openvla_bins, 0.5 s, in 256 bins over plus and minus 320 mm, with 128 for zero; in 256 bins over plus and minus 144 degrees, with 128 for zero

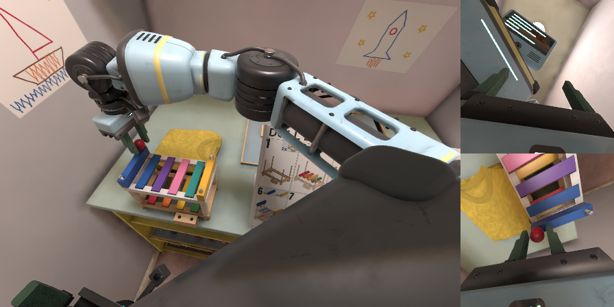R -248 -26 501, 0 64 77, -36 72 -60, 36. L -145 165 179, 17 -71 -69, -93 -35 12, 110. Base. Head -30 50. Camera 549, 0 -64 -76

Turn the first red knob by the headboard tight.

128 128 128 128 125 125 0 128 128 128 128 128 128 255 128 128 128 128 128
